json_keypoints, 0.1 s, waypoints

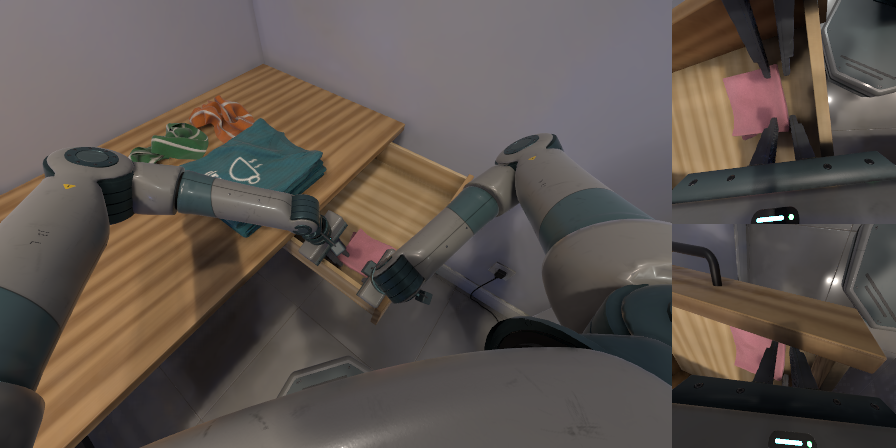R 390 -188 698, 41 -3 -91, -58 76 -29, 22. L 469 -129 695, 0 -35 -94, -58 76 -29, 22. Base. Head -15 55. Camera 125 -20 1385, 55 -15 -82, -26 -97 0
{"right": {"points": [340.1, -183.6, 806.8, 401.6, -203.5, 703.5, 377.6, -171.8, 691.5]}, "left": {"points": [468.3, -87.2, 807.1, 456.4, -113.3, 688.7, 480.8, -145.4, 700.8]}, "base": [0.0, 0.0, 0.000], "head": [-0.262, 0.959]}

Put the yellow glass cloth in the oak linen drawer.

{"right": {"points": [346.1, -191.9, 827.5, 400.2, -201.8, 718.5, 373.8, -166.7, 711.3]}, "left": {"points": [473.6, -97.3, 828.7, 451.1, -109.1, 709.3, 478.1, -144.6, 716.2]}, "head": [-0.255, 0.958]}
